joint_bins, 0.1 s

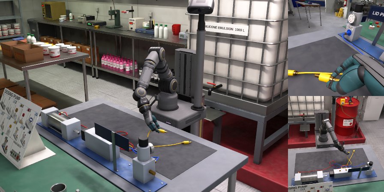R joints -8 24 13 104 52 38 -35, 445 280 953, -42 43 -80, 84 51 -17, 4, tips 13 28 104, 13 50 105, 6 38 54. Torso joints 528. Base. Camera 1543 1315 1696, -65 -68 -34, -72 70 -2

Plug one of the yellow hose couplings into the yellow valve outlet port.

125 124 124 132 126 120 141 0 128 128 128 128 128 128 128 128 128 128 128 128 128
